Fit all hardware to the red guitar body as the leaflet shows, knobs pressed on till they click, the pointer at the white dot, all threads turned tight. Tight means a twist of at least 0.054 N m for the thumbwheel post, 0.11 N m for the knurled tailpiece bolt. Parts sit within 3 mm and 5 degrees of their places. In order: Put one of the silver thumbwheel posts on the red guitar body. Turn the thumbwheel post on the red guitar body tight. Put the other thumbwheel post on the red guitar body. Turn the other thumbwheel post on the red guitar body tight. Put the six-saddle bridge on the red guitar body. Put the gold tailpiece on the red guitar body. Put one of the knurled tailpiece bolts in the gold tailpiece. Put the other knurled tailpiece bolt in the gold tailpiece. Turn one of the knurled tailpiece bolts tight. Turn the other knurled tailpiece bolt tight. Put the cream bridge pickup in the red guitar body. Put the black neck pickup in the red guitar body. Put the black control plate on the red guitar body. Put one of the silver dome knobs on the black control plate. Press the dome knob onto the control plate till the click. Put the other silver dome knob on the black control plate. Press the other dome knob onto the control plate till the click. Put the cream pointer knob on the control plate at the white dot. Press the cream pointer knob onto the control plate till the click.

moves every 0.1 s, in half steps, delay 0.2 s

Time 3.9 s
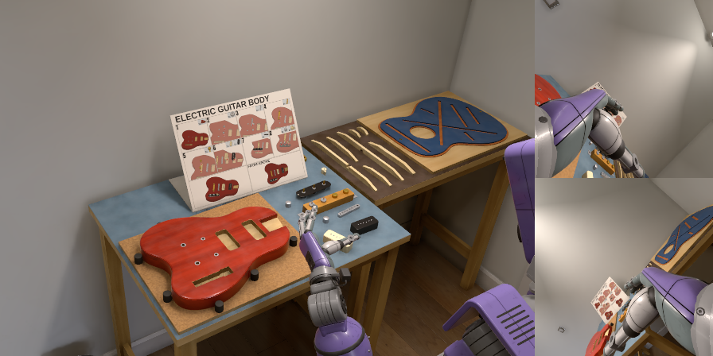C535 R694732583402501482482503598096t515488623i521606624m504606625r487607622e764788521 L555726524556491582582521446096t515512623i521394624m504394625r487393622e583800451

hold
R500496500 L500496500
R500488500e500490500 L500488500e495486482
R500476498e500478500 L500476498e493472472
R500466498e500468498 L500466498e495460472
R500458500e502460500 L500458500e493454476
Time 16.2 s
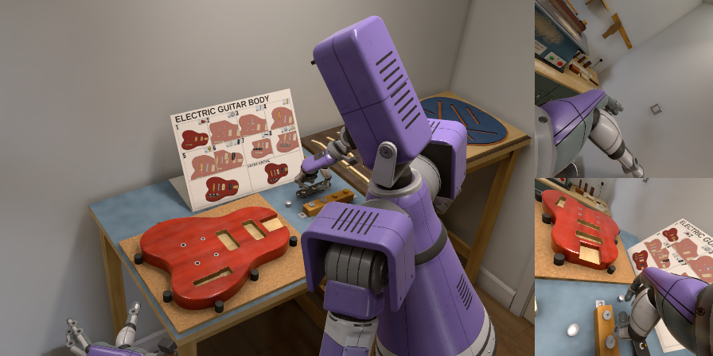C535 R553776624500600500400500504015t517526606i517568607m506543574r490540566e632740579 L441718441471500596595488529096t515512623i521394624m504394625r487393622e544753407

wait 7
R502500500
hold
hold
hold
R502518494
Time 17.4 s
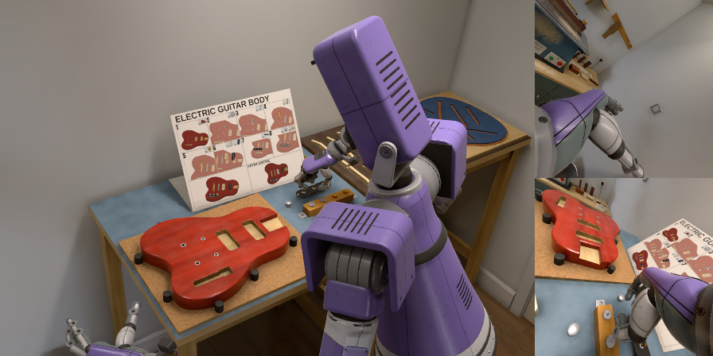C535 R553776624500600500400500504015t517526606i517568607m506543574r490540566e632740579 L441718441471500596595488529096t515512623i521394624m504394625r487393622e544753407

R504538490
R505548488
R502550490
R500542496
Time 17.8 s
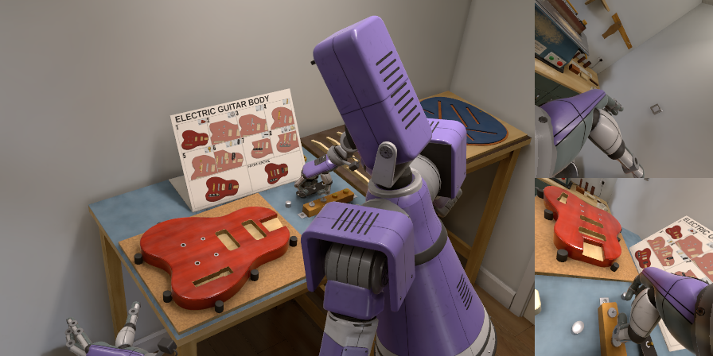C535 R554784622500600500400500504015t517526606i517568607m506543574r490540566e632742576 L441718441471500596595488529096t515512623i521394624m504394625r487393622e544753407

R500530500
R500516500502502500500
hold
hold
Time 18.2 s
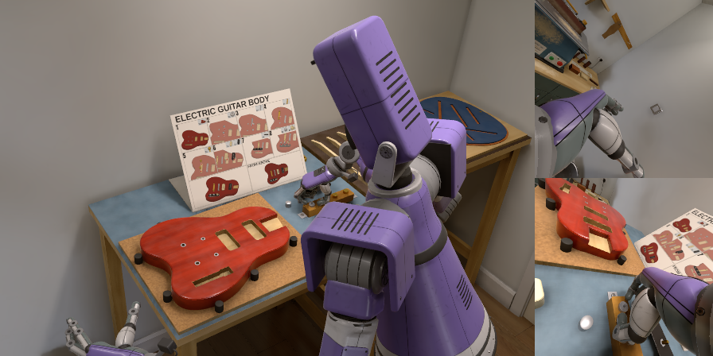C535 R554789622500600500400500505015t517526606i517568607m506543574r490540566e632744574 L441718441471500596595488529096t515512623i521394624m504394625r487393622e544753407

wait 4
Rt500505500i500495500
hold
hold
Ri500495500
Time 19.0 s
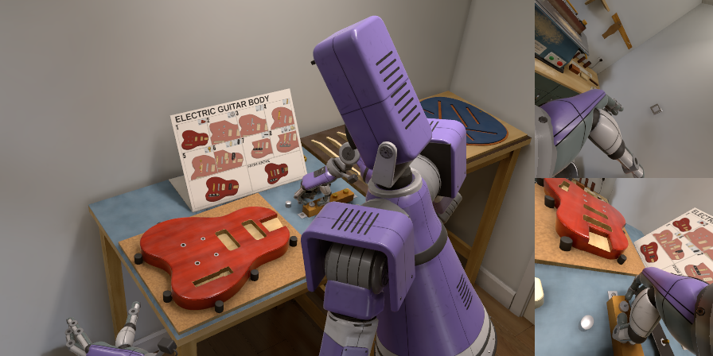C535 R554789621500600500400500505010t517529606i517565608m506543574r490540566e632744573 L441718441471500596595488529096t515512623i521394624m504394625r487393622e544753407

Rt500501500
Rt500501500i500495500
R500502500t500499499i500499499
Rt500501498i500498498m500500499r500500499
R502504500t501504497i501496497m500500497r500500497
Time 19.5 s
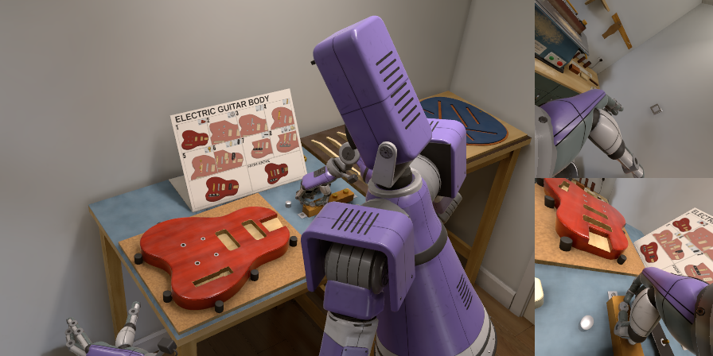C535 R554789621500600500400500505007t517530606i518561608m506543574r490540566e632744573 L441718441471500596595488529096t515512623i521394624m504394625r487393622e544753407

Rt501505498i501495498
R500504500t501505499i501494498m500500497r500500497
Rm500500497r500500497
Rm500500497
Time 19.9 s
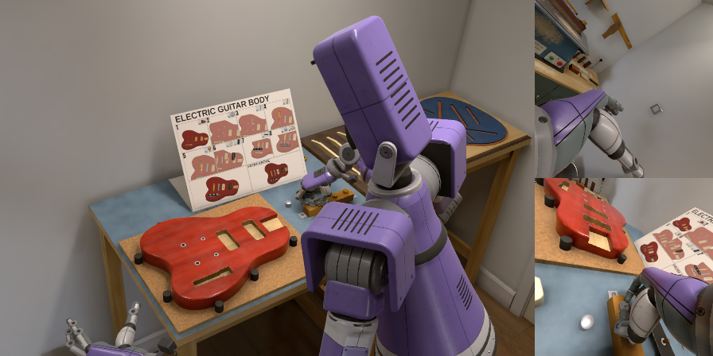C535 R554790622500600500400500505005t518532605i518561607m506543571r490540563e632744573 L441718441471500596595488529096t515512623i521394624m504394625r487393622e544753407

Rm500500497r500500497
Rm500500497r500501497
hold
Rm500500497r500501497
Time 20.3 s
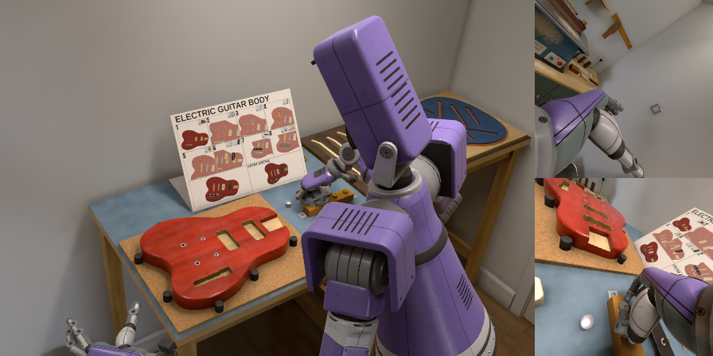C535 R554790622500600500400500505005t518532606i518561607m506543567r490541559e632744573 L441718441471500596595488529096t515512623i521394624m504394625r487393622e544753407

hold
hold
R500474500m500501498r500501499
R498450498500498500500
